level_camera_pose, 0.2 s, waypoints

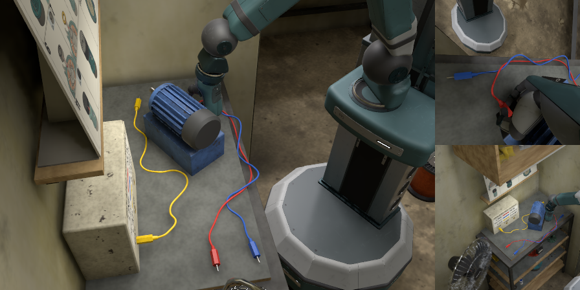R -69 741 780, -67 68 30, 49 71 -51, 2, tips 20 33 108, 18 56 109, 7 45 63. Base. Camera 781, 0 74 67, 100 0 0
R483685445433568530549571449002t500500500i500500500m500500500 B500500500

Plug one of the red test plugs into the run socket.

R483685445433568531549571449000t501526480i507475477
